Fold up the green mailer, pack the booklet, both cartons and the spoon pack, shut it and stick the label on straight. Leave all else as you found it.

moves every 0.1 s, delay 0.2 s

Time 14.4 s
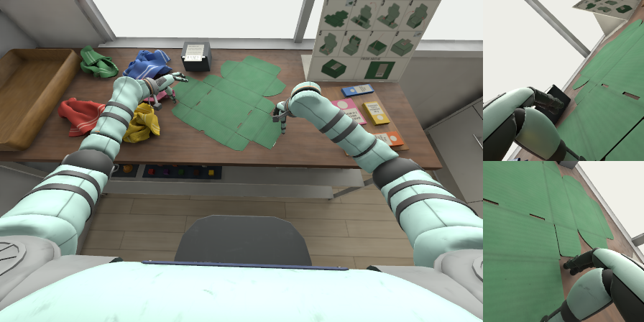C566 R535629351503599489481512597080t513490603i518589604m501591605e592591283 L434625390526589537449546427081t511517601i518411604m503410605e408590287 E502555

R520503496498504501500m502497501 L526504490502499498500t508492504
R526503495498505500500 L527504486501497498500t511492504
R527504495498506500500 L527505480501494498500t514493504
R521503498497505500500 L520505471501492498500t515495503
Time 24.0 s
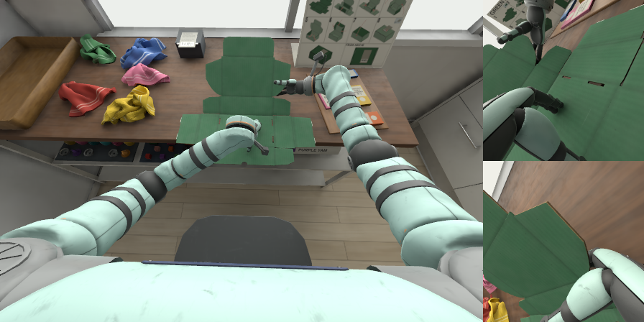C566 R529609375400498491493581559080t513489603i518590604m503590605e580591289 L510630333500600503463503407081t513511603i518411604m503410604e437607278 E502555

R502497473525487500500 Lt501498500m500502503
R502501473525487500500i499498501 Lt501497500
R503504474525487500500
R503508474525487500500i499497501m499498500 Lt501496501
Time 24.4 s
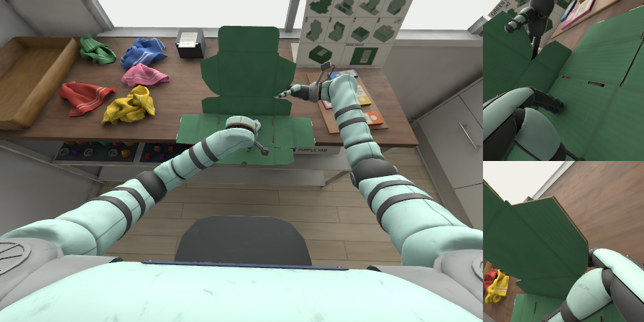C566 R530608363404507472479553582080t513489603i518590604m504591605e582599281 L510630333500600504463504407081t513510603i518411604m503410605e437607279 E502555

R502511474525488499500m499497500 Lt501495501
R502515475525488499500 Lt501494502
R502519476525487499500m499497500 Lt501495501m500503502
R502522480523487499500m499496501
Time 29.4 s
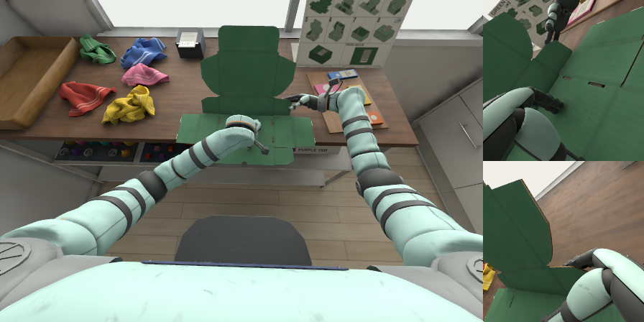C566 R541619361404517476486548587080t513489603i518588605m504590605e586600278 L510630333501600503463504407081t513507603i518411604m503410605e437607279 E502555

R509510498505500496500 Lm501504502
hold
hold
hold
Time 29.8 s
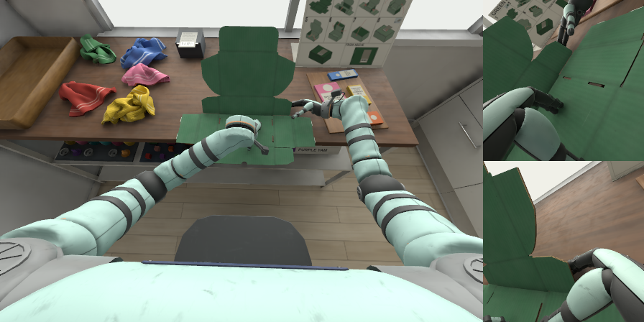C566 R546624360405524478489541591080t513489603i518588605m504590605e587601275 L510630333501600504463504407081t513507603i518411604m503410605e437607279 E502555

Lt501498501
Lm501504502
hold
R499499501 Lt501498500
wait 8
Lm502504501
hold
hold
hold
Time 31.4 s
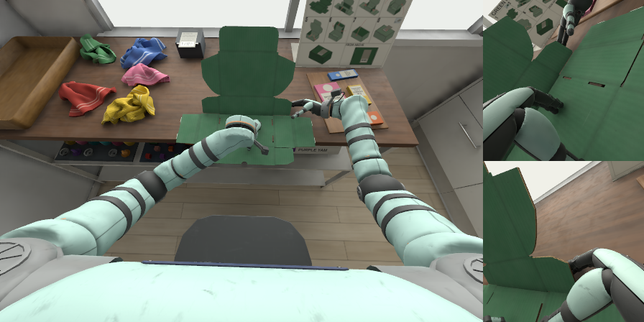C566 R546623360405524478489541591080t513489603i518588605m504590605e587601275 L510630333501600503463504407081t513507603i518411604m504410605e437607279 E502555

hold
hold
Lm501504503
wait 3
Lt500498501
hold
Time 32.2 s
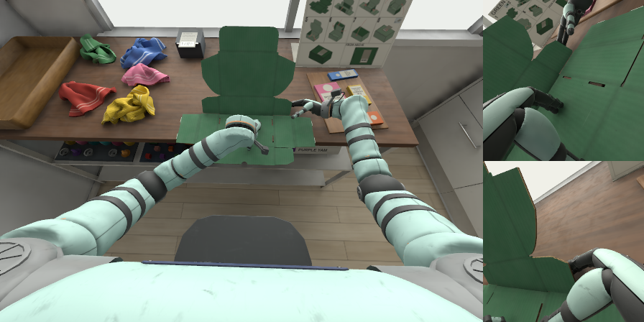C566 R545623360405524478489541591080t513489603i518588605m504590605e587601275 L510630334501600503463503407081t513507603i518411604m504410605e437607279 E502555

hold
Lm500504502
hold
Lt500498500
hold
hold
hold
hold
hold
hold
Lm501504502
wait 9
Lm502504503
hold
hold
Lt501498500
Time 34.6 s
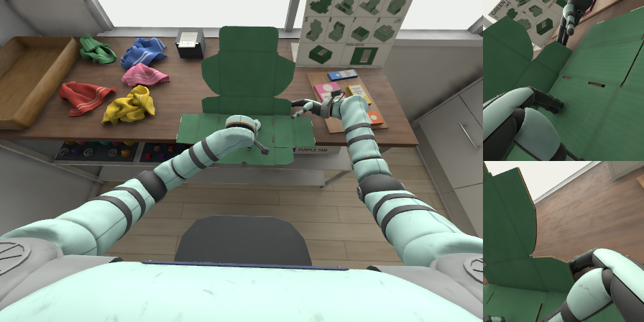C566 R546623360405524478489541591080t513489603i518588605m504590605e587601275 L510630333501600504463504407081t513507603i518411604m503410605e437607279 E502555

hold
Lm501504502
hold
hold
Lm501504501
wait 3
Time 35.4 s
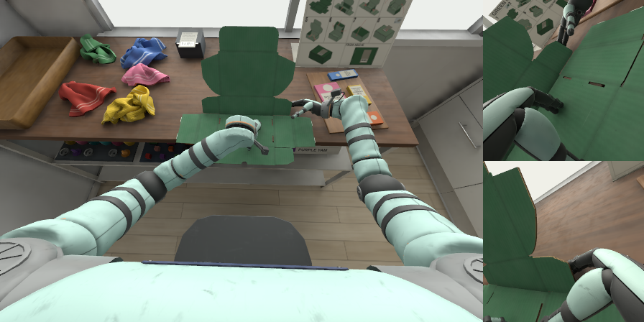C566 R545623360405524478489541591080t513489603i518588605m504590605e587601275 L510630333501600503463503407081t513507603i518411604m504410605e437607279 E502555

Lt500498501
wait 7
R501495488500502500500 Lm501504503
R501491475500504500500 Lt500498500
R497489471500506500500 Lm501503503
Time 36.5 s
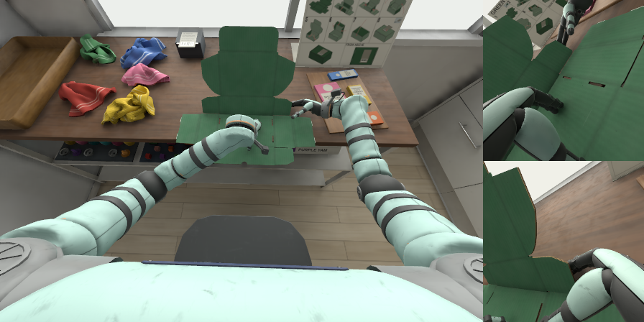C566 R546623360405524478490541591080t513489603i518588605m504590605e588602272 L510630333501600503463503407081t513507603i518411604m504411605e437607279 E502555

R491489472500507500500
R483492475501507501500
R478495478503507501500i500501500e489518470 Lm501504502
R474497484506507501500
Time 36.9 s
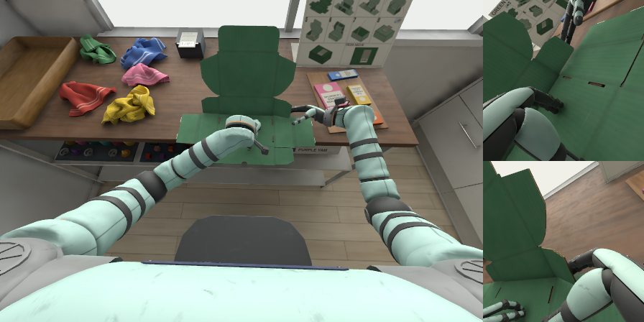C566 R543619348404525488500541591080t513489603i518589604m504590605e592609257 L510630334501600504463504407081t513507603i518411604m503410606e437607279 E502555

R471499490508506501500
R469501497509505501500
R470504503510505500500i500498501
R472507508509504500500
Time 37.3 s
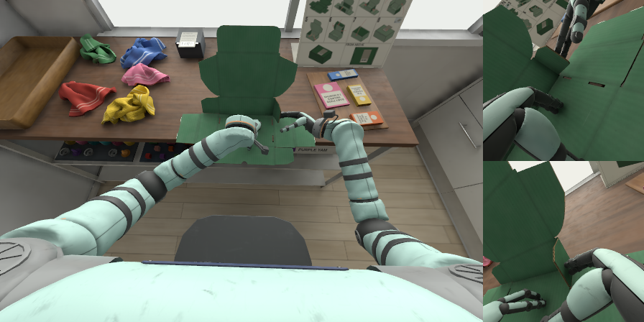C566 R530618342403524502510530595080t513489603i518591604m504590605e582616248 L510630334501600504463504407081t513507603i518411604m503410606e437607279 E502555

R475510511508504500500e478505501
R481510512506504500500e490501504
R487508511503503500500e499498507 Lm501504501
R494505507e504497506
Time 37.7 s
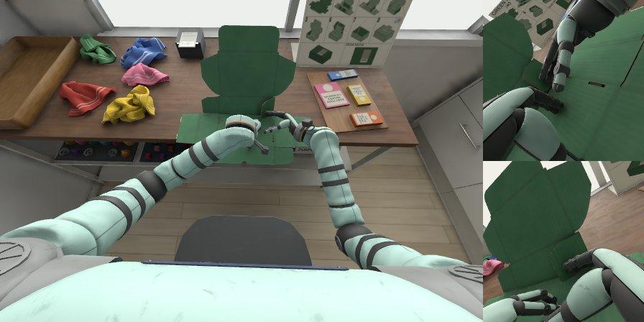C566 R520621346404524511515518597080t513489603i518589604m504590605e574619248 L510630334501600504463504407081t513507603i518411604m503410605e437607279 E502555

R498501503500501500500e506498504
R500500501
R503498499499500500500
R514492491496497500500m499501500
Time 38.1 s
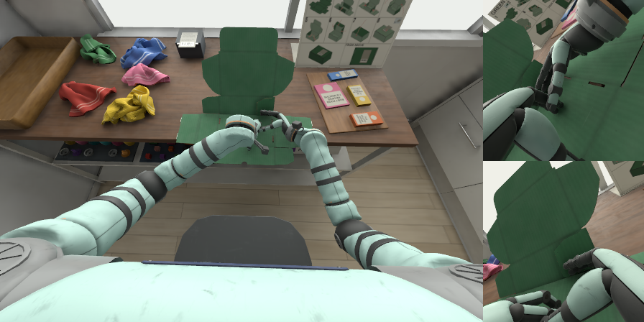C566 R517623348404524514518517597080t513489603i518589604m504589605e575618249 L510630334501600503463503407081t513507603i518411604m504410605e437607279 E502555

R527486483492494500500
R536486485488493501500 Lm500504503
R541490494487492501500 L499508499
R541496507488490500500 L499501500497501501500
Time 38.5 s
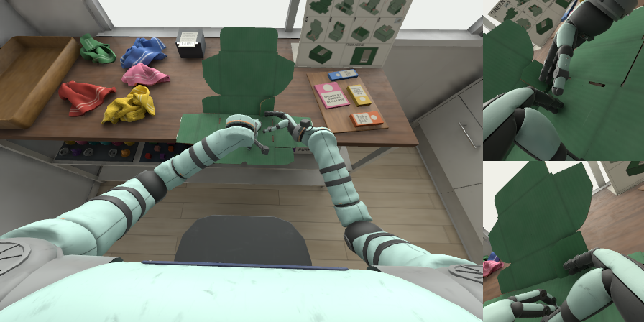C566 R526620343403525506513525596080t513489603i518589604m503590605e587615248 L510630334501600503463503407081t513507603i518411604m504410605e437607279 E502555

R538499512491491500500 L499495502497504501500
R528494488499501504500e512497484 L499493507497514500500t500501501
R517489458507511508500e500515441 L500493511498524500500t499503501m500501500
R509488443510514509500e490519424 L499494513499530500500t500503500m500498499
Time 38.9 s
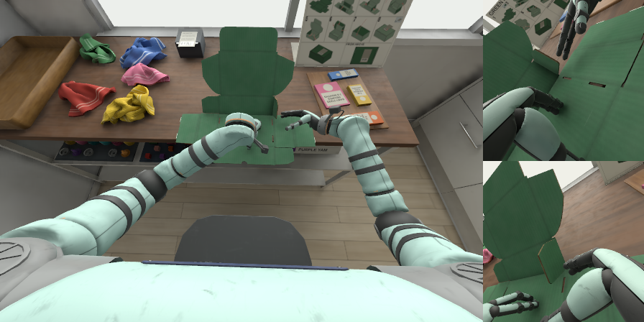C566 R542618343403523492502539592080t513489603i518589604m503590605e598608249 L510629333500600501458501409081t513506603i518411604m504413607e435604280 E502555

R503492441509513510500m501500500e479515423 L499496516499533500500t500503500m500497498
R495498445506511512500e469510428 L499497519499534499500m500497498
R487504448504509513500 L499498521500534499500
R480509449502507514500 L499499520500533498500
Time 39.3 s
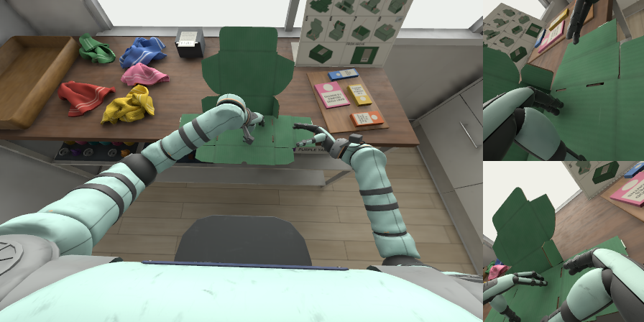C566 R546614319402507516517529594080t513489603i518589604m504590605e591614216 L510627342499600500418499443081t513510603i518411604m504412606e430594291 E502555

R475511449500506514500 L500499516500530498500
R473511449500505515500e463486448 L500502510500520499500
R474511453500504514500e474481456 L499507505500511500500
R484507471500503508500e487487475 L500510502
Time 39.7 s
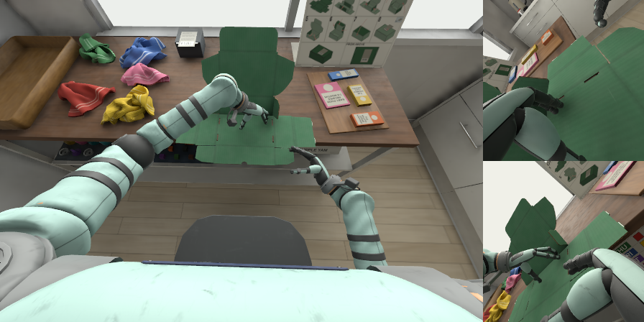C566 R538618299404489525521531593080t513489603i518589604m504590605e574611190 L510628348500600500402500480081t513510603i518411604m504411605e434587297 E502555

R495501490500501503500 L500511500
R499500499
L499509500
L499509500m500499502
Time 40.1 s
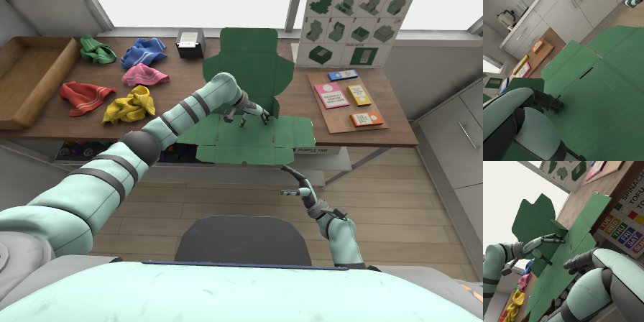C566 R533620290407479529521533592080t513489603i518589604m504590605e571608185 L511630350502600501401502486081t513511603i518411604m504411604e437588298 E502555

Lm499499502
Lt499499500
L499509499499500503500m499498502
hold
Lm499498502
hold
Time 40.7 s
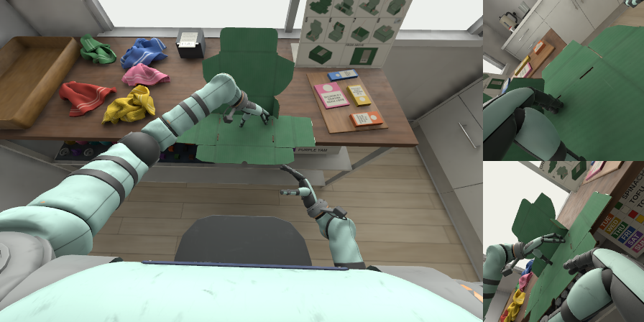C566 R532620290406479529521533592080t513489603i518589604m504590605e571608185 L511630350503600501401503486081t513511603i518411604m504411605e436588298 E502555

hold
Lt499499500m499498502
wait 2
L500510500t499499500
Lt499498500m498498501
Lm498497501
Lt500497500
Lt500496500
hold
Lt500496501
R498511501e502502503
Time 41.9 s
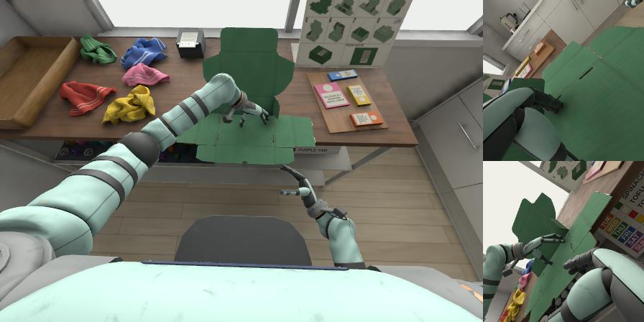C566 R533620290406479529521533592080t513489603i518589604m504590605e571608185 L511630351503600501401503486081t513509602i518411604m504410606e436588298 E502555

R493528503e504505509
R488533507500499500500e506508515
R485526511e506509518 Lm498497500
R483512515500500499500e509509518
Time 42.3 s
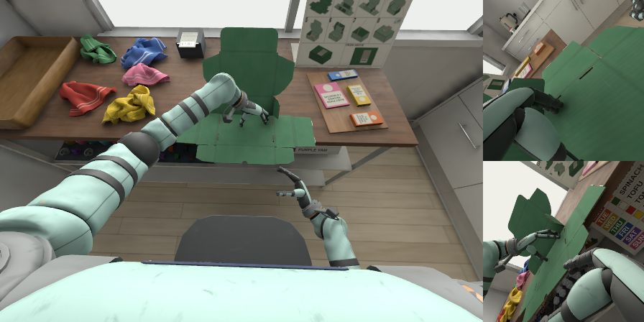C566 R529630292406479528520533592080t513489603i518589604m504590605e572610189 L511630351503600501401503486081t513509603i518411604m504410606e436588298 E502555

R482499518500501498500e508508517
R485487516502503495500e507504511
R490476511504506490500e511499503
R494474509506507487500e524497507
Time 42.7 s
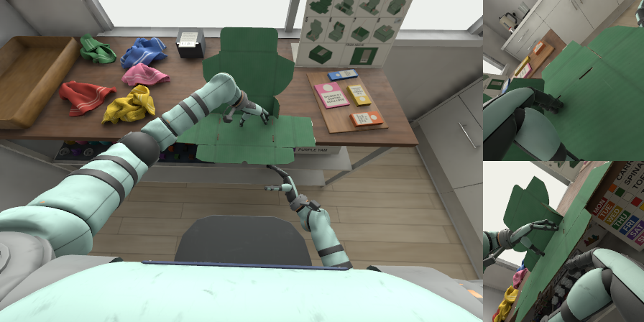C566 R521631298406482530523531592080t513489603i517589604m504590605e575613196 L511630350503600501401503487081t513509603i518411604m504410605e436588298 E502555

R494475513507506487500e560494536
R496476518507506487500e578488565
R500479524505504484500
R500485529500500479500i504501500
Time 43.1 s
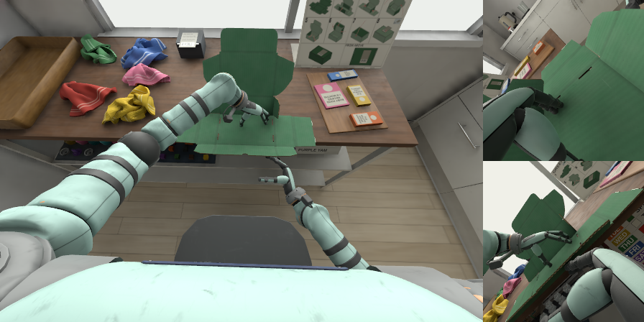C566 R519621303408497539538516591080t513489603i514588604m504590605e597610211 L511630351502600501401502486081t512509603i518411604m503410605e436587298 E502555

R499491531495498477500i504503499 Lt501498500m500499501
R500496531492498478500i504504499
R501502527493498480500i504505498 Lm501499501
R500506523494498484500i503505498 Lm501500501
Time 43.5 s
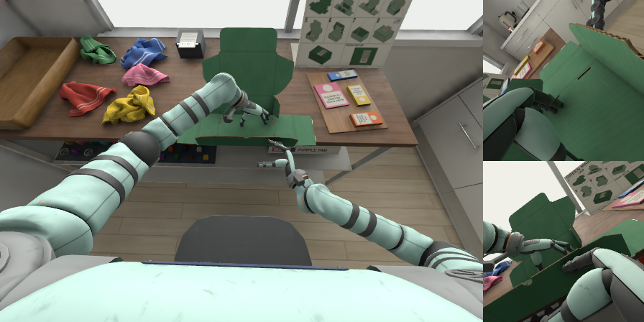C566 R519618315412528538541509591080t513489603i518586605m504588606e612599244 L511630351502600501401502486081t512507603i518411604m502409605e436587298 E502555

R500508519495498488500m499504499
R500509516496498490500i499502499m498506499 Lm502501501
R500507512497499494500i498501500m498508499
R500505507498500497500m498511499 Lt502499501m502502502
